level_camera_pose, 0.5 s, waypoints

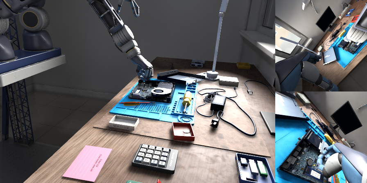R 38 305 967, 0 100 -1, 87 -1 -49, 0, tips 14 34 90, 16 42 91, 6 37 55, -8 35 48. L -54 35 1205, 0 100 0, -96 0 28, 81, tips 13 10 103, 18 -89 104, 3 -89 105, -11 -90 102. Camera 362, 1 35 94, 100 -2 0
R510576492500600499587499451000t500500500i500500500m500500500r500500500 L486509551500600500404500528081t500500500i500500500m500500500r500500500

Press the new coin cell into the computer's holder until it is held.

R510554492500600500587499451063t499454512i496549513m500500507r500498507
